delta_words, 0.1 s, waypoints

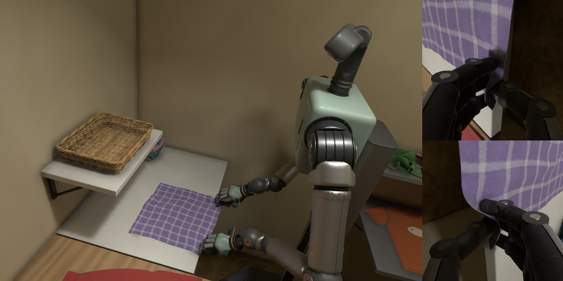R 171 1022 1045, -72 68 14, -67 -73 12, 0, tips 0 -5 145, 23 -4 144, 0 9 150, -23 3 147. L 103 1022 756, -71 67 22, 64 74 -20, 0, tips 0 5 144, 23 -4 147, 0 -10 148, -23 -3 147. Base. Camera 1833, 7 53 84, 99 -13 0

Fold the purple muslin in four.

R right 1 down 4 tipaway 0 open 1t500517490i500497499m500481492r500489495 L right 1 down 5 near 1 tipaway 0t500485491i500512495m500515494r500509496 B500500500
